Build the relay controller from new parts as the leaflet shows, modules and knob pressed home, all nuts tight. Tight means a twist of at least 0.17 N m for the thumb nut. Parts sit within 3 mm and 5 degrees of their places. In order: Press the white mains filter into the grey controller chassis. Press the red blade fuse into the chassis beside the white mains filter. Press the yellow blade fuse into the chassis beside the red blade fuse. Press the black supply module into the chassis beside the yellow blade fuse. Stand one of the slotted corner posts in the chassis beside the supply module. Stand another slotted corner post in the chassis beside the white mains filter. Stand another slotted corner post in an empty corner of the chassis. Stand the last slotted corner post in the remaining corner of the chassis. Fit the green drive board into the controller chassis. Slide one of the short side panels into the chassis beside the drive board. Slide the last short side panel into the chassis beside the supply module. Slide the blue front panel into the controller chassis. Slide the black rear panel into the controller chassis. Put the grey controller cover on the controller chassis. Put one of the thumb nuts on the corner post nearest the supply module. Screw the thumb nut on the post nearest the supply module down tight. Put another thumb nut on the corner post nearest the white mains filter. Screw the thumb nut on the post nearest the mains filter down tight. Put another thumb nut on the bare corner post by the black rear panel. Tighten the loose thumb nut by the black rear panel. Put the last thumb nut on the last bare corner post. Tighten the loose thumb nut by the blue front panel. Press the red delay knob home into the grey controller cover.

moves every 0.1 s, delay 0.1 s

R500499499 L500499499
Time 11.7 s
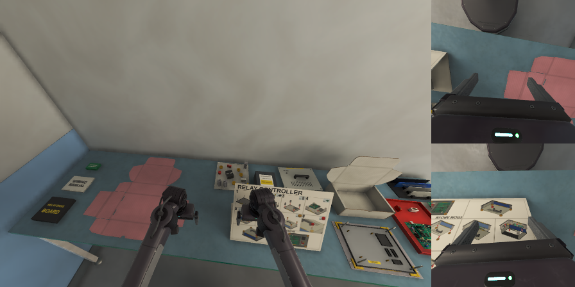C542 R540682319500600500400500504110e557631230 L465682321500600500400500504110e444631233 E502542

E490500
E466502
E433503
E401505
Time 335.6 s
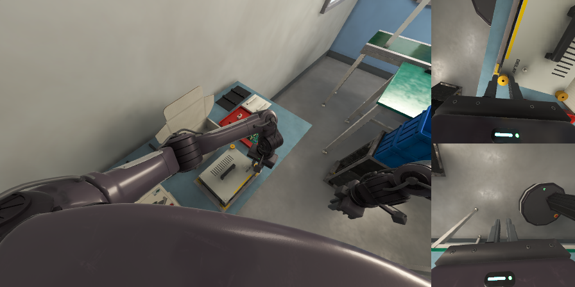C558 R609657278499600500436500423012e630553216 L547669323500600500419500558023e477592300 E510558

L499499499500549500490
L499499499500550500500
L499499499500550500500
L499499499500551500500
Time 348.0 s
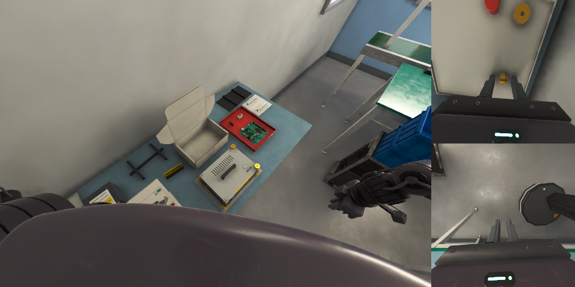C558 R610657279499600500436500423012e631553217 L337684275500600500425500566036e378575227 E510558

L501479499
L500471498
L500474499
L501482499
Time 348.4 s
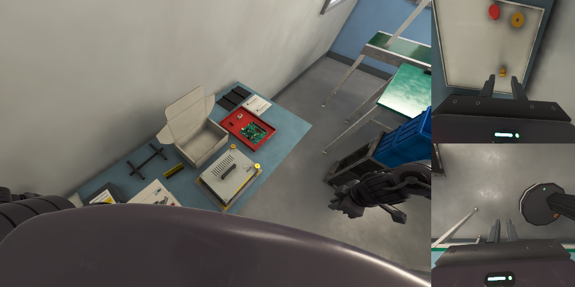C558 R610657279499600500436500423012e631553217 L337673275500600500424500566036e377570223 E510558

L501490499
hold
hold
L501500498499504501500
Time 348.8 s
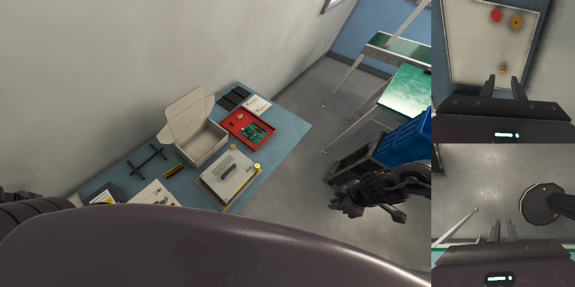C558 R610657279499600500436500423012e631553217 L337671275500600500424500566036e378569222 E510558

L502500496498508502503
L504501493496515504500e501496496
L505501490495521506500e501494493
L505501491495525508500e501490491
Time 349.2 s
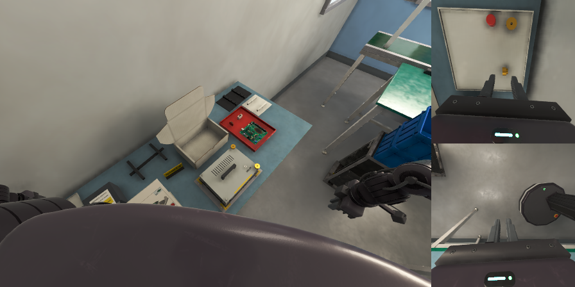C558 R610657279500600500436500423012e631553217 L338672272494600495441500580038e378567221 E510558

L503502492495528509500e501488491
L502503494496529508500e501488492
L500503497498528507500e502489490
L499502499499527507500
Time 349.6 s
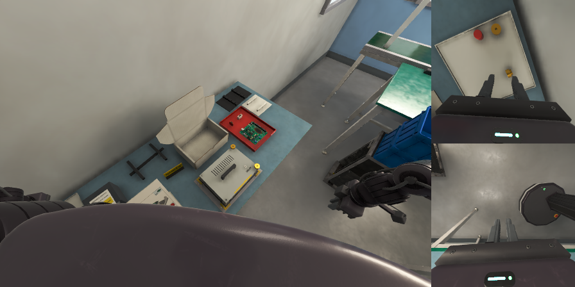C558 R610657279499600500436500423012e631553217 L339673270479598495480500598039e378562217 E510558

L499503499500526507500
L498503500501525507500
L498502502501525506500e502491494
L498503503501525505500
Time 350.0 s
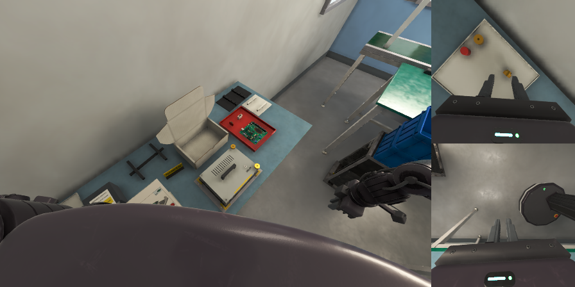C558 R610657279499600500436500423012e631553217 L338674271469595506519500598039e379557215 E510558

L497503504502525505500
L497503504503525505500
L498503504503523504500e501495498
L498502503502517503500e501498498
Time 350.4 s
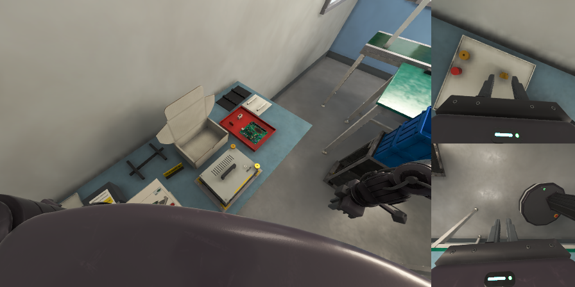C558 R610656279499600500436500423012e631553217 L337676273468592521554500584039e379553214 E510558

L499501501501511502500
L500500500501506501500
hold
hold
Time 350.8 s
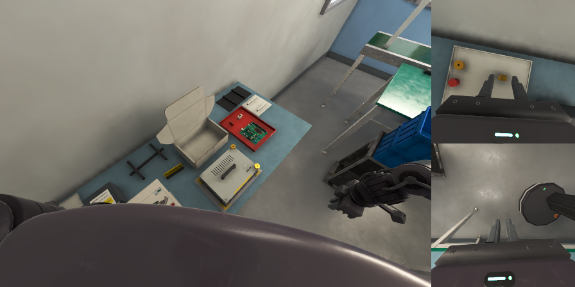C558 R610657279499600500436500423012e631553217 L337677273469591525563500578039e379553214 E510558

L500500499
hold
L500504499
L500508499
L500512500
L499514500e499513504
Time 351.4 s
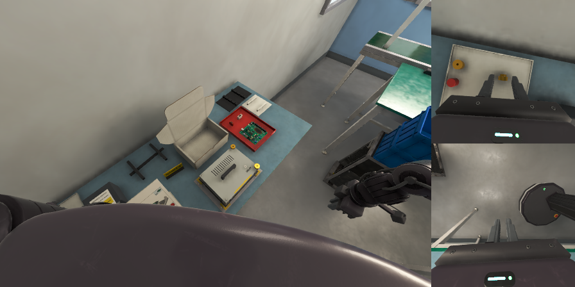C558 R610657279499600500436500423012e631553217 L336679273468591525563500578039e378555216 E510558

L498512499500499501500e506521492
L500509498e513527482
L503505498500500500500e510519487
Le504507495
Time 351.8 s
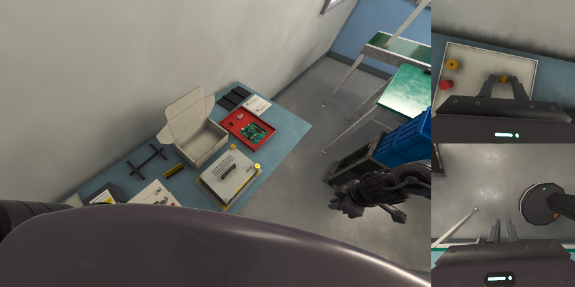C558 R610657279499600500436500423012e631553217 L336684273468591525562500579039e382564211 E510558

hold
L500500500
L500500500500500500461
hold
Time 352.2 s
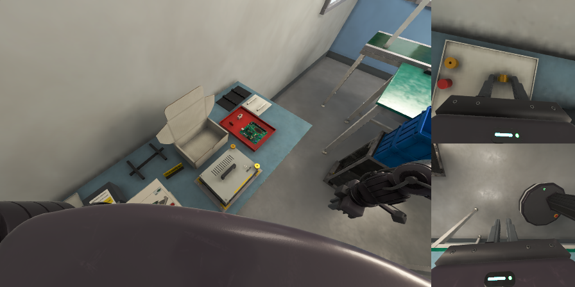C558 R610657279499600500436500423012e631553217 L337684273468591525562501578039e382564211 E510558

hold
hold
hold
hold
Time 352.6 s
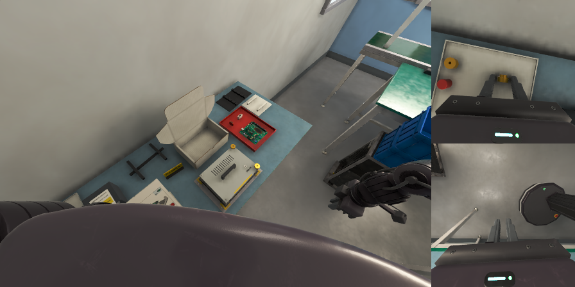C558 R610657279499600500436500423012e631553217 L337684274468591525562501578024e382564211 E510558

hold
hold
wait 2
L501495498500499499500
L502490497500498499500
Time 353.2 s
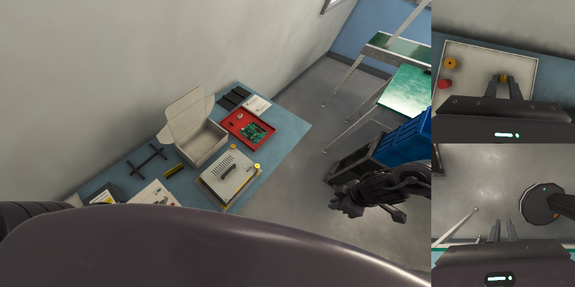C558 R610657279499600500436500423012e631553217 L337684273468592525562500579023e382564211 E510558

L502491495499493498500
L503494494497488496500
L503495494496483494500
L504496494496478493500e500510504
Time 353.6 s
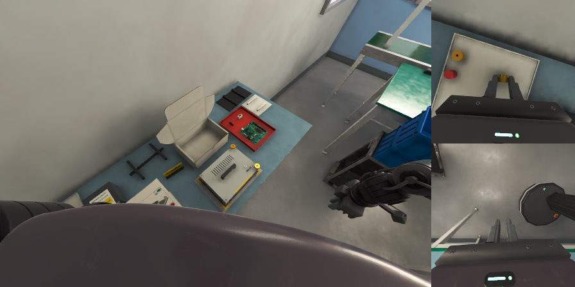C558 R610657279499600500436500423012e631553217 L338680271470594516547500588023e381563211 E510558

L504498493497475491500
L504498493497474490500
L505498494498474490500
L506498494499475490500
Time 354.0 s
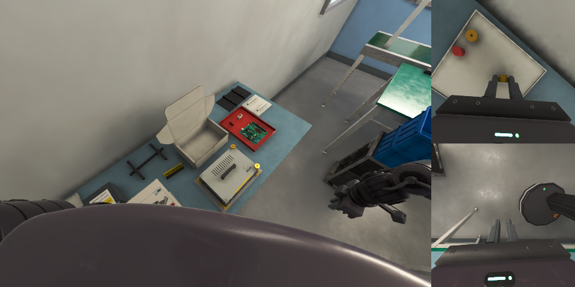C558 R610657279499600500436500423012e631553217 L340680269481598502510500600023e381568213 E510558

L506498495500475490500e501514506
L505498496501474489500
L505499496503475488500
L505499497504476487500
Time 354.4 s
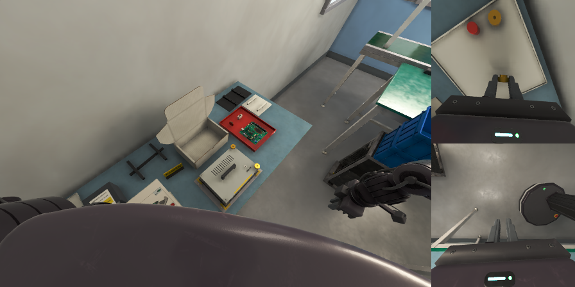C558 R610657279499600500436500423012e631553217 L342679267497600500471500596023e382573216 E510558

L505500499506477486500
L504500501508478486500
L503501501509479485500
L503501502511479485500
